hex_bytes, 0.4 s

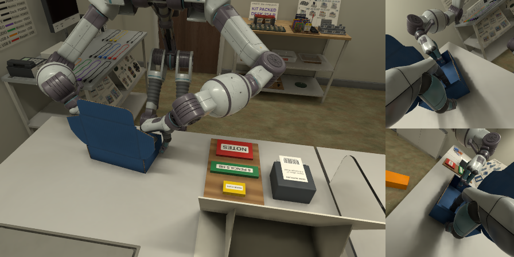R -341 645 762, 1 100 -2, 96 -2 -29, 2, tips 22 43 151, 28 77 152, 9 55 71. L -128 634 705, -10 100 0, 96 10 -27, 23, tips 21 -28 153, 22 -88 155, 8 -54 93. Base. Camera 681, 2 61 79, 100 -3 0

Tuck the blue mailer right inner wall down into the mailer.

7FE7FC7CD800800800FFF8008008008007D18017FD80882E8008047FD800800800CD4800800800800800800800800800800800800
